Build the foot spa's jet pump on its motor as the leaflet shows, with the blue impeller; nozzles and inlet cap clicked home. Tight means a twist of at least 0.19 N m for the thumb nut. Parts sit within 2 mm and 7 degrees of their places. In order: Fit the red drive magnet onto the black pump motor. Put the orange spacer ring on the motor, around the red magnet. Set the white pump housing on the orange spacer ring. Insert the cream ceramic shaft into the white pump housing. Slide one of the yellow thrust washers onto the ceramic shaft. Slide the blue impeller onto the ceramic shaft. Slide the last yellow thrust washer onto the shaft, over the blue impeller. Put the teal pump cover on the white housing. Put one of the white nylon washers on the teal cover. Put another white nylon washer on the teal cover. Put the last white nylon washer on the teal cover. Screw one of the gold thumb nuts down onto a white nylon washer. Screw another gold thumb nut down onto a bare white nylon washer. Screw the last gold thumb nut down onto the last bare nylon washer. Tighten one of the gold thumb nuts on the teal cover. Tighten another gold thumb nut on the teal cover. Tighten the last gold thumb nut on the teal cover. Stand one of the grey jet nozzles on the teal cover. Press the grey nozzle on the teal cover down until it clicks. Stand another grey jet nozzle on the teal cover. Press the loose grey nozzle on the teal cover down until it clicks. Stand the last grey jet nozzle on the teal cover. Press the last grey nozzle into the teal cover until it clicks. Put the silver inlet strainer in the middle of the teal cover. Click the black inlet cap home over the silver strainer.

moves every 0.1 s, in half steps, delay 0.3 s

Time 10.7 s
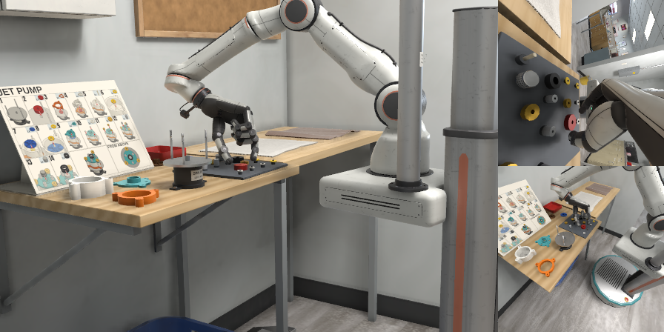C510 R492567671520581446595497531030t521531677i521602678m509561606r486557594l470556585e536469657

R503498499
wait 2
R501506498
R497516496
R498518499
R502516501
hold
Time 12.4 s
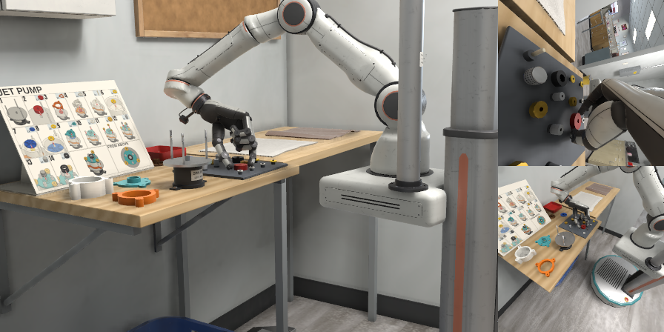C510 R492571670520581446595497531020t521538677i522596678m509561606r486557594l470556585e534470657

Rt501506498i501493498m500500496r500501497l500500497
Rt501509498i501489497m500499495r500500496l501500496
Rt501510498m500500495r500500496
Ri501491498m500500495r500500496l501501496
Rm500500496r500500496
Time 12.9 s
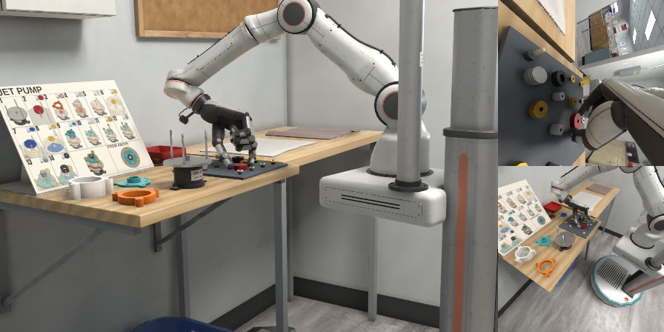C510 R492571670520581446595497531019t521538676i522595678m509562603r486557592l470556583e534470657

Rm500500496r500501496l501501497
Rm500500496r500501496l500501497
Rm500500496r500501496l500501497
R502488501m500500496r500501496l500501497
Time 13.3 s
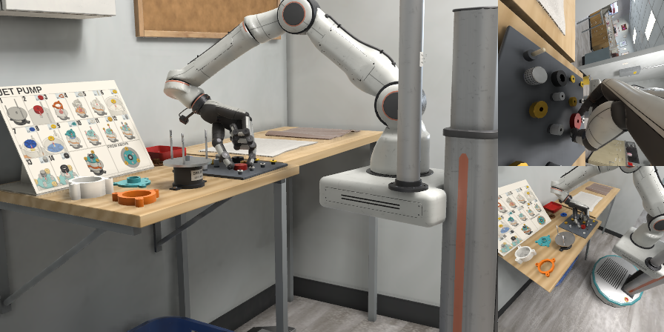C510 R492571670520581446595497531018t521538676i522594678m509561597r486557587l470557578e534470657

R500472500
R488454492499510502500t501508499i501493499m500502498r499502498l500501498
R465440481500526500500t500505499i500496499
R445436472500538500500t500506499i500494499r499502499
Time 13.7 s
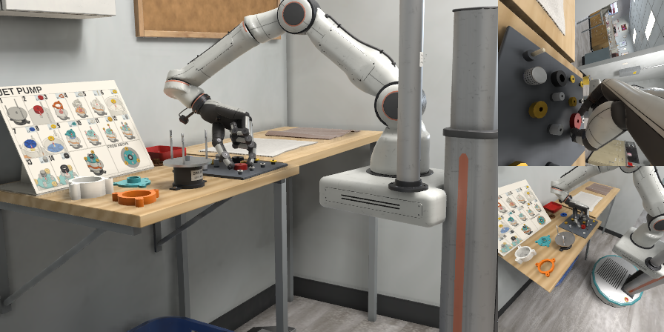C510 R491570671520581446595497531018t521538676i522594678m509561591r486558582l470558574e535470657

R433444464498544499500i501493498
R432444457497550501500t500508498i501492498
R436442448497554501500t500509498i501491498m500501499r500501499
R448440442497554501500i501491498
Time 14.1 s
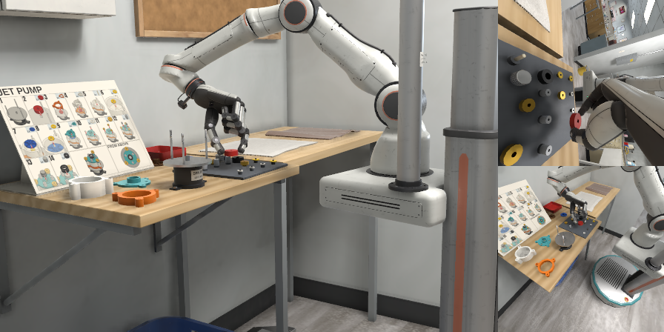C510 R481557666508582443599497510019t521538676i521595678m509563590r485560580l469559573e534471658

R463446438497550501500
R473448434498546504500
R483446423498548504500
R492446414498550504500
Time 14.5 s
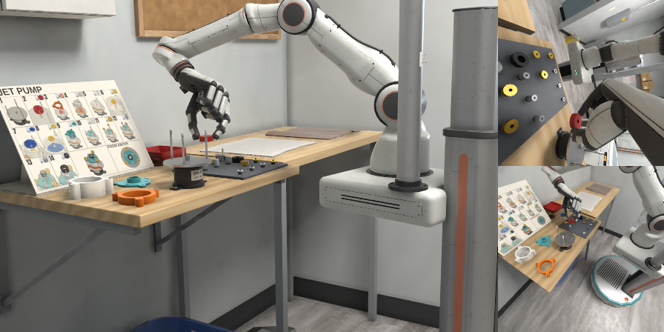C510 R467546654487582445596496471020t521538676i521595678m509564589r486561580l469559573e536468657

R496466410498550504500
R497496412496546503500
R498542439496532503500
R501576474496516503500
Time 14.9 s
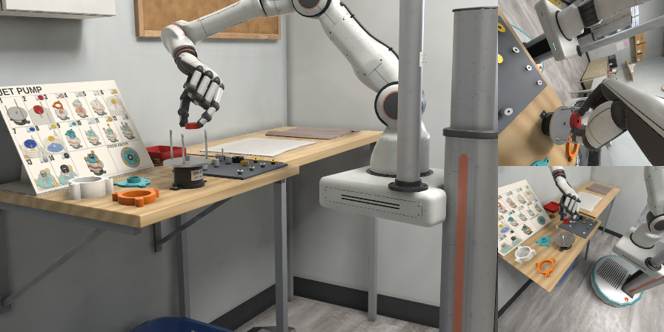C510 R461535637468583454579497439020t521538676i521595678m509564589r486561580l469559573e549455649

R504576495
R504554502
R504526502
R504510502
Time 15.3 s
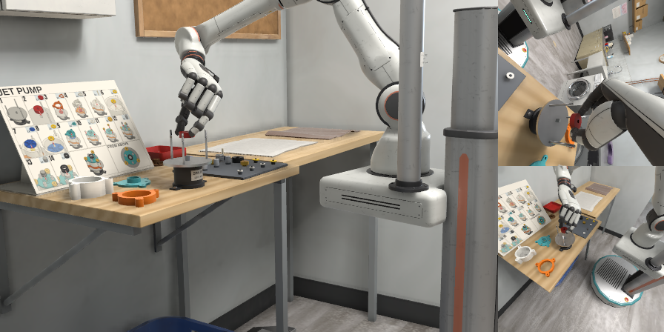C510 R460547627460583461566496425020t521538676i521595678m509564589r486561580l469559573e552453647

hold
hold
hold
R503500499502502501500
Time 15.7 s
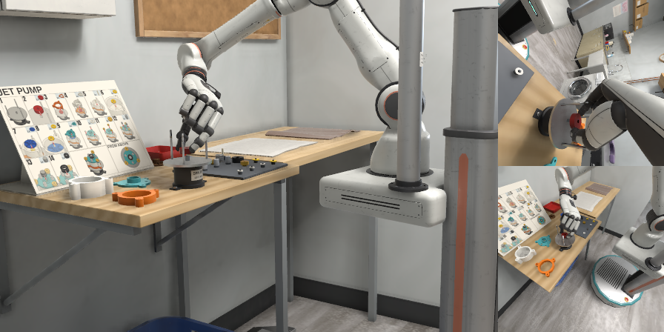C510 R460552627459582460566496425020t521538676i521595678m509564589r486561580l469559573e551454648

R504504497504502502500
R504506497
R503506499
R502508501
R502510501
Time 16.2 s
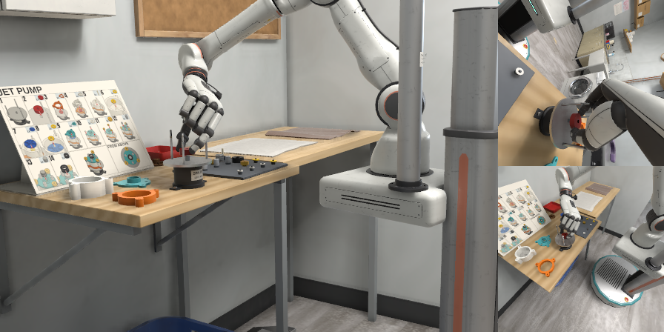C510 R460553627458582462565498424020t521538676i521595678m509564589r486561580l469559573e551454647

R502512501
R503512499
hold
hold
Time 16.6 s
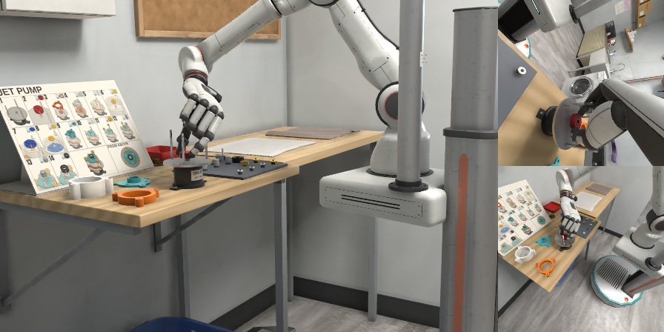C510 R460556627458582462565498424020t520538676i521595678m509564589r486561580l469559573e550454647

hold
Rt500507499i501493499
R502498501t500502500i500498500
Rt500499500i500501500
Rt500499500i500501500
Rt500498500i500502500
Rt500498500i500502500
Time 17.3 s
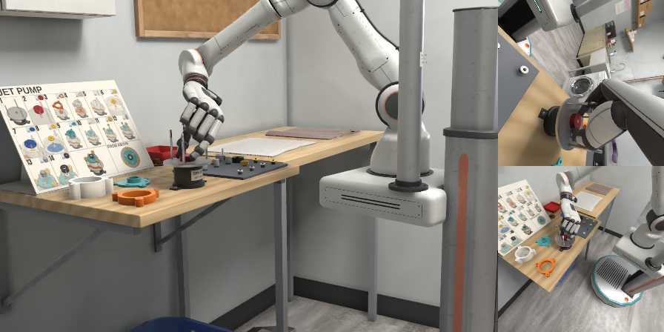C510 R460557627458582462565498424022t520537677i521596678m509564589r486561580l469559573e550455647

Rt500494500i500506500m500499503r500499502l500499502
Rt501489500i500511500m500499508r500498506l501498505
Rt501485500i500515500m500499508r500498505l500499504
Rt501483500i500517500m500500509r500498509l501498507
Rt500483500i500517500m500499507
Rt500479500i500512500m500499506r500499506l501499505
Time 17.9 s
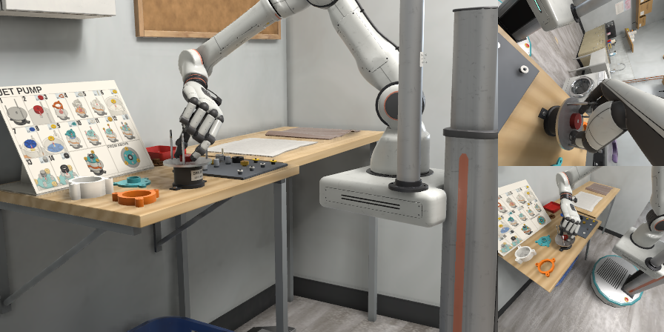C510 R460557627458582462565498424035t521528677i521606678m509563595r486559584l469557576e550455647

Rt499478499r500500503
Rt499477499m500500502l501500502
Rt499475498r500500501
Rt498474498
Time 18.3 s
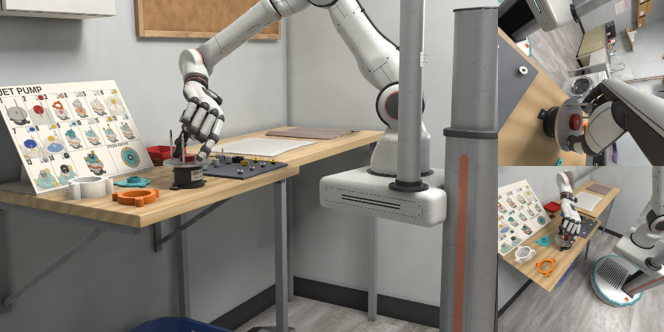C510 R461557626458582462565498424053t522519677i521626678m509562604r486557592l470556583e550454647

Rt498473498
Rt499500500
Rt500512501
Rt500513501
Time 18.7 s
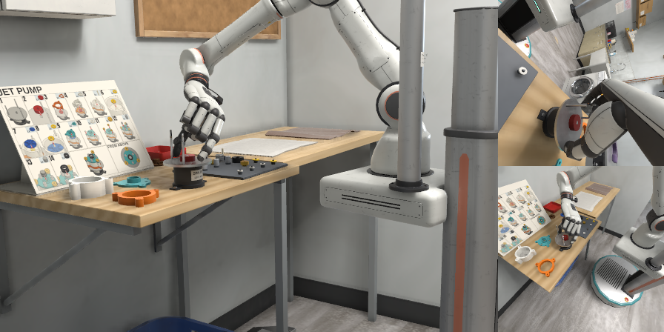C510 R460557627458582462565498424077t521495675i521626678m509562605r486557594l470556584e550455647

Rt501507501
hold
hold
hold
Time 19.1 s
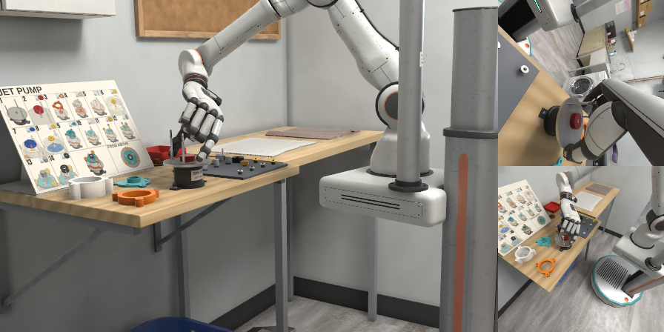C510 R460557627458582462565498424068t521505676i521626678m509562605r486557594l470556584e550455648

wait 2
R502496501
R502482501
R503466499
R503444499
R502430496
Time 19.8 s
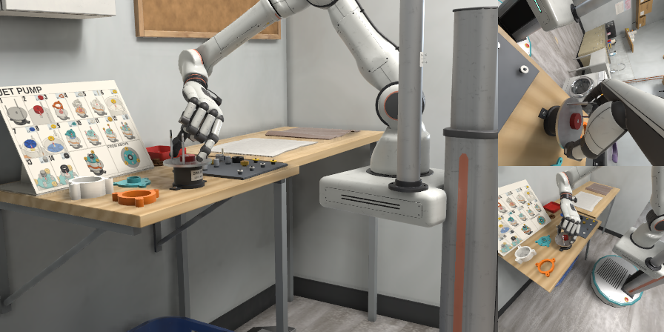C510 R460557627458582462565498424067t521506677i521626678m509562605r486557594l470556584e550454647

R494428484501498498500
R482442467
R472472452500496500500
R465500437499494502500t496505500
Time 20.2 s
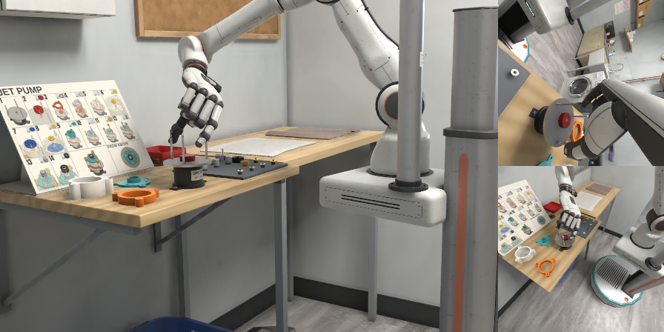C510 R460544626458582462565498424067t521506677i521626678m509562605r486557594l470556584e554452646

R462530436499494502500t499502500
R462548436497494501500
R462556436497494501500
R462556436498494504500
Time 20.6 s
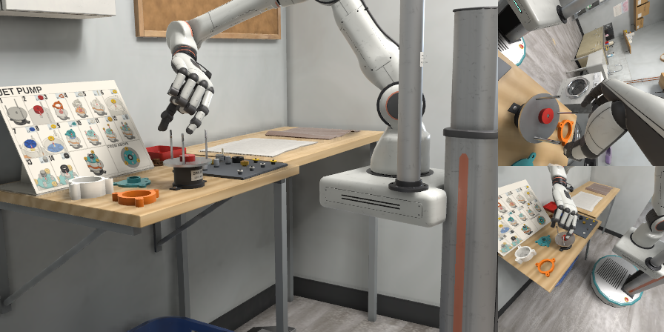C510 R453540615460583461568498426066t521506677i521626678m509562605r486557594l470556584e548455642

R463556434498494504500
R463556437498496504500
R464556439498496504500
R468552445498496504500
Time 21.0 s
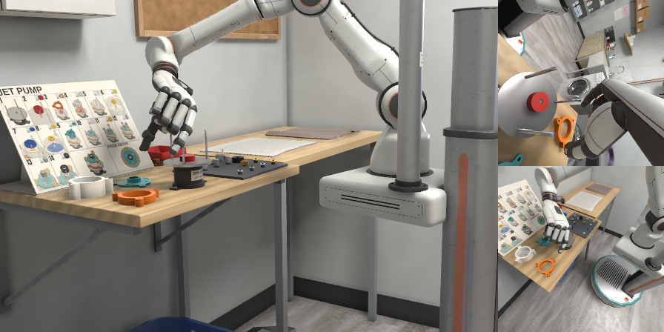C510 R444552601462583458571497430066t521507677i521626678m509562605r486557594l470556584e537463638

R480544462
R491534481
R497520492
R501506498499500502500
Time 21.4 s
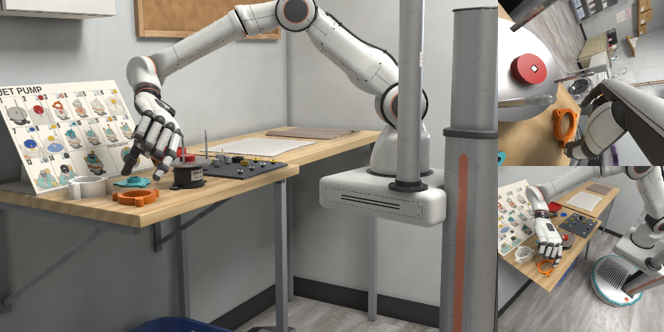C510 R436564588464582457574497432066t521507677i521626678m509562605r486557594l470556584e528472634

hold
hold
hold
R502512501
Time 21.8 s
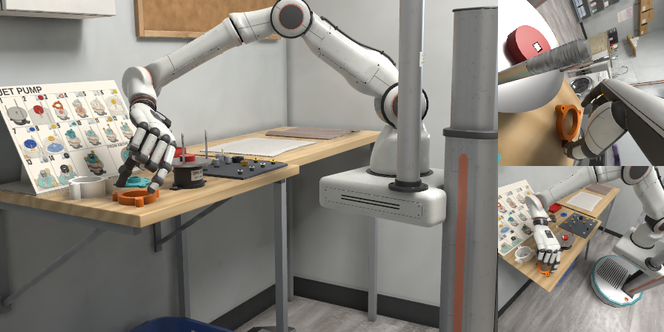C510 R435568587463582457574498432066t521507677i521626678m509562605r486557594l470556584e527474634

R502524501
R502524501500498500500
R503516499
R503508499
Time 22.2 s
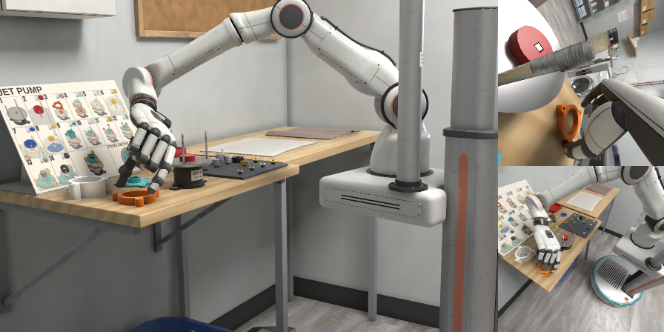C510 R435570587463582457574498432066t521507677i521626678m509562605r486557594l470556584e526475634

hold
hold
Rt500502500i500498500
Rt500504500i500495500
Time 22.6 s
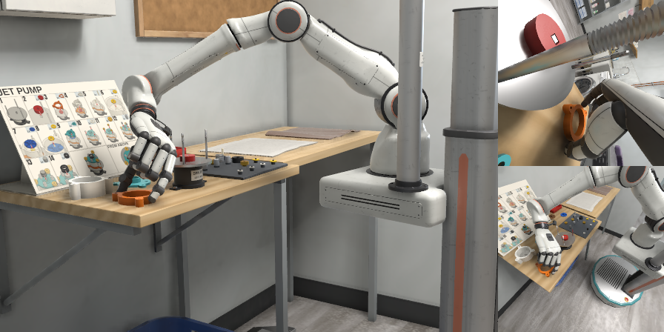C510 R435573587463582456574498433066t521507677i521626678m509562605r486557594l470556584e525476634

Rt500504500
Rt500504500i500495500
Rt500504500i500495500
Rt500504500i500495500
Rt500499500i501500500
Rt500505500i500495500m500500499r500500499l500500499
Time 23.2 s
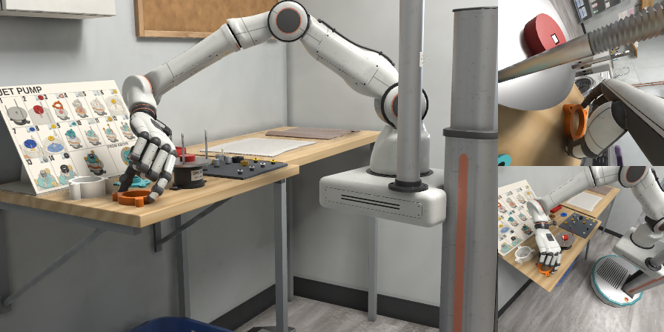C510 R435573587463582456574498433058t521511677i521620678m509562605r486557594l470556584e525476634

Rt501511500i501489500m500500495r500500496l500500497
Rt501516499i501485499l501500496
Rm500500495r500500496l501501496
Rt501516499i501484499m500500496r500500496l501501496
Rm500500496r500500496l501501497
Rm500500496r500501496l500501497
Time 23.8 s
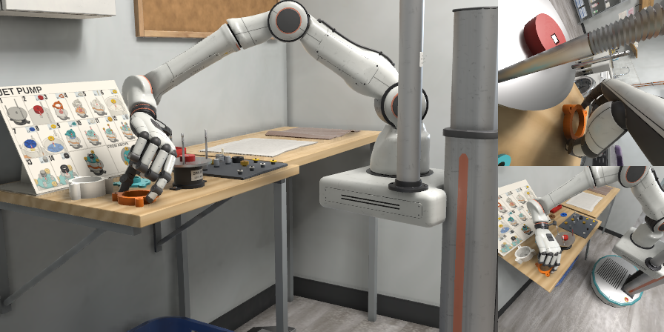C510 R435573587463582456574498433055t522514677i522617678m509562600r486557590l470556581e525476634

Rm500500496r500501496l500501497
Rm500500496r500501496l500501497
Rm500500496r499501496l500501497
hold
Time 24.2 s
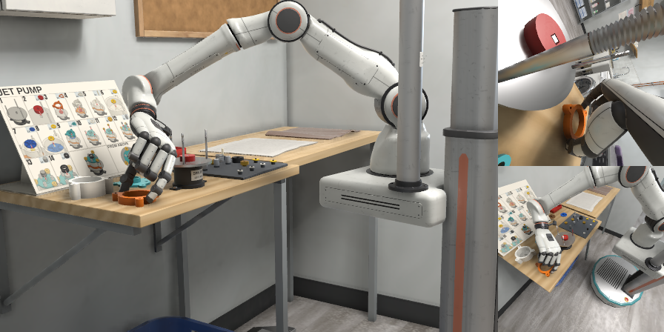C510 R435573587463582456574498433054t522514677i521617678m509562595r486558585l470557576e525476634

R504494502m500502498r499502498l500501499
R504478502
R502458501
R502428501t500516499m500500499r500502499
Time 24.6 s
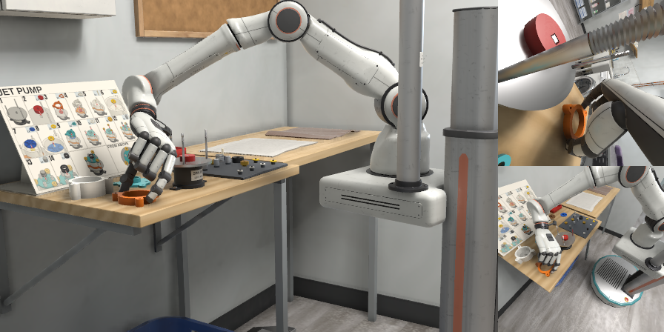C510 R435573587463582456574498433055t522514677i521617678m509562590r486558581l469559573e525476634

R503406499
R503390499501500503500
R504388500503496504500
R505406503508482515500
